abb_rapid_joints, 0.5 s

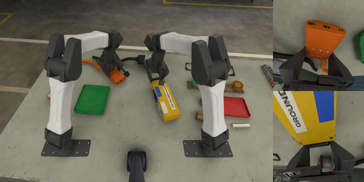R joints 28 34 80 59 92 15, 412 -108 27, 11 2 -99, -22 97 -1, 63. L joints 22 38 78 56 104 59, 472 136 14, 23 17 -96, -62 79 -1, 70. Camera -88 0 635, 58 0 -82, 1 -100 0
T_ROB_R: MoveAbsJ [28.0,34.5,80.2,59.2,92.2,14.9], vmax, fine, tool0;
T_ROB_R: g_MoveTo 63.0;
T_ROB_L: MoveAbsJ [22.3,37.7,77.8,56.0,104.0,59.3], vmax, fine, tool0;
T_ROB_L: g_MoveTo 69.5;

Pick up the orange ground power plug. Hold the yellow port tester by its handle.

T_ROB_R: MoveAbsJ [19.9,36.1,77.8,62.4,92.1,19.9], vmax, fine, tool0;
T_ROB_R: g_MoveTo 52.9;
T_ROB_L: MoveAbsJ [25.7,37.4,71.4,63.9,105.4,64.4], vmax, fine, tool0;
T_ROB_L: g_MoveTo 59.4;
